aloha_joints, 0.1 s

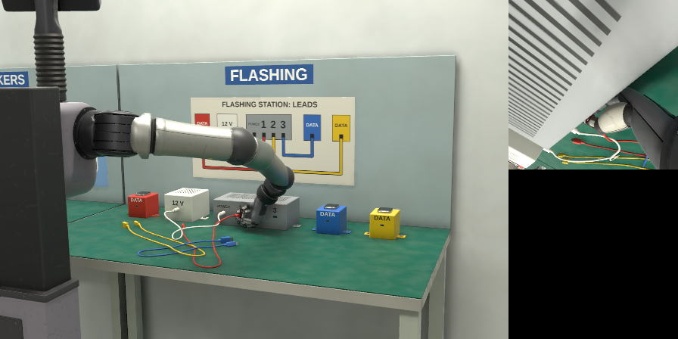R joints 80 55 73 58 147 64 -94, 558 -244 42, 23 96 -17, -10 -15 -98, 2, tips 11 34 103, 20 48 106, 6 49 105, -8 32 49. Torso joints 757. Base. Camera -1086 -951 452, 92 37 -15, 37 -93 -2
[1.388, 0.968, 1.276, 1.019, 2.562, 1.117, -1.648, 0.03, 0.011, 0.034, 0.103, 0.020, 0.048, 0.106, 0.006, 0.049, 0.105, -0.008, 0.032, 0.049, 0.757, 0.000, 0.000, 0.000]

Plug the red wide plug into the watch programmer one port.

[1.393, 0.995, 1.274, 1.066, 2.556, 1.094, -1.644, 0.00, 0.019, 0.072, 0.077, 0.015, 0.025, 0.093, 0.003, 0.028, 0.092, -0.008, 0.032, 0.049, 0.757, 0.000, 0.000, 0.000]
